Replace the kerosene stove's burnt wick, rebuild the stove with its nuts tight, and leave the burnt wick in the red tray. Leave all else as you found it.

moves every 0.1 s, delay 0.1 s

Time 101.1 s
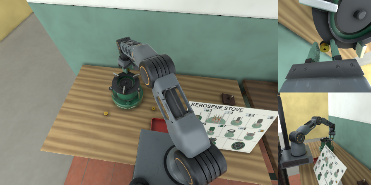C559 R477659392500600500433500425032e512581320 E509558

hold
hold
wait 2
R500500500500483500500
R500500500500465500500
R500500500500453500500
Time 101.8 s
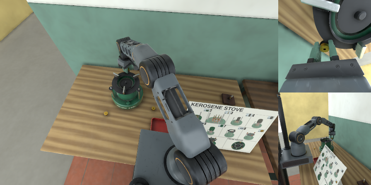C559 R477659392500600500441500419024e512582320 E509558

R500500500500446500500
R500500500500442500500
R500500500499442500500
R500500500499442500500
R500500500499442501500
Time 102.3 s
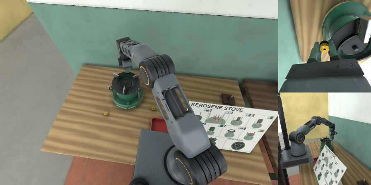C559 R477659392500600500538500407024e512581320 E509558

R500500500499442501500
R500500500499442500500
R500500500500442500500
R500500500500442500500
R500500500499441500500
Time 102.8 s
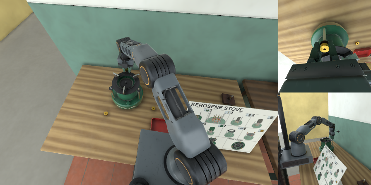C559 R477659392500600500600500492024e512581320 E509558

R500500500499441500500
R500500500500442500500
R500500500500442500500
R500500500499442500500
R500500500499442500500
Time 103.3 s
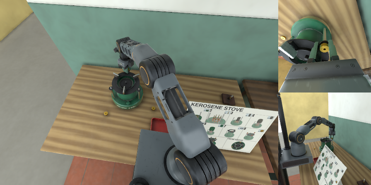C559 R477659392500600500551500586024e512581320 E509558

R500500500499442501500
R500500500499442501500
R500500500500441501500
R500500500500442500500
R500500500499442500500
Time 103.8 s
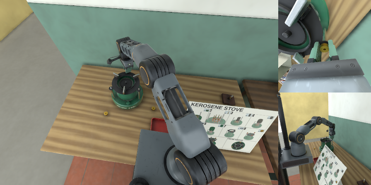C559 R477659392500600500445500584023e512581320 E509558

R500500500499443500500
R500500500500449500500
R500500500500459500510
R500500500499477500509
hold
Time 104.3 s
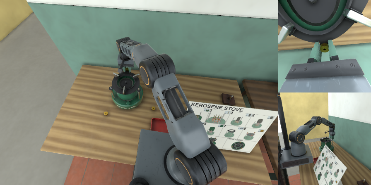C559 R477659392500600500400500501023e512581320 E509558

R500500500500499500500
hold
hold
hold
hold
R500500500500517500500
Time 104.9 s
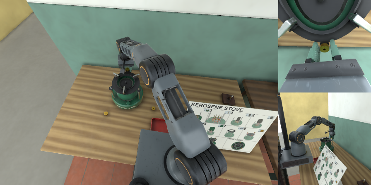C559 R477659392500600500400500494032e512581320 E509558

R500500500500535500500
R500500500500547500500
R501499500500554500500
R501499500501558500500
R500500500501558499500
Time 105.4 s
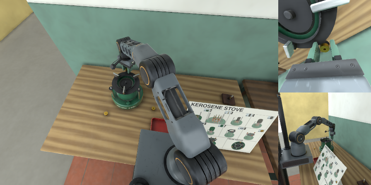C559 R477659392500600500433500574032e512581320 E509558

R499500500500558499500
R500500500500558500500
R501500500500558500500
R501500500500558500500
R500500500500558500500
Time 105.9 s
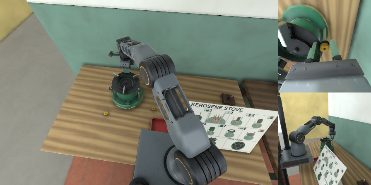C559 R477659392500600500526500597032e512581320 E509558

R500500500501558499500
R500500500501559499500
R500500500500558500500
R500500500500558500500
R500500500500558500500
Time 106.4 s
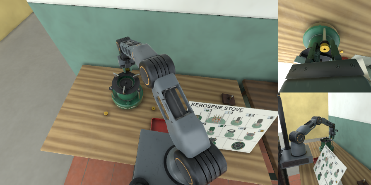C559 R477659392500600500598500519032e512581320 E509558

R500500500501558500500
R500499500501558500500
R500499500500558500500
R500500500500558500500
R500501500500559499500
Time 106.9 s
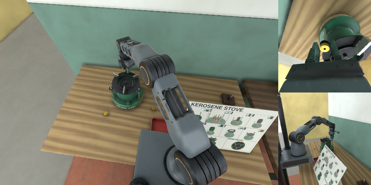C559 R477659392500600500561500421032e512581320 E509558

R500500500500558499500
R500500500501558500500
R500499500501557500500
R501499500500550500500
R500500500500540500468
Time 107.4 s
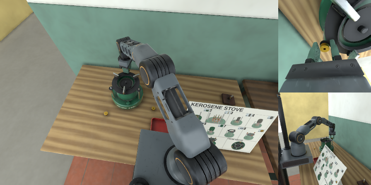C559 R477659392500600500458500409032e512581320 E509558

R500500500500523500500
R500500499500508500500
hold
R500500500
hold
